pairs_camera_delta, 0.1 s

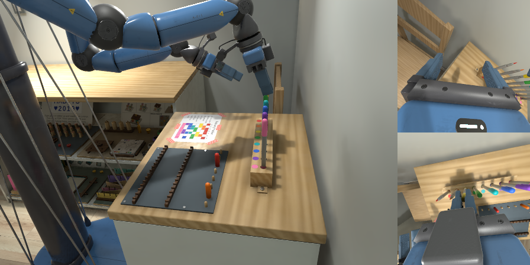R 189 -120 797, 41 83 37, -21 48 -85, 11. L 125 -199 1016, 88 42 22, 15 19 -97, 94. Base. Camera 1273, -9 -87 -48

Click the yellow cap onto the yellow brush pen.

R: position x=+1 y=+3 z=+2 grip=-11 | L: position x=+0 y=+0 z=+0 | base forward=+0 left=+0 turn_left=+0.0
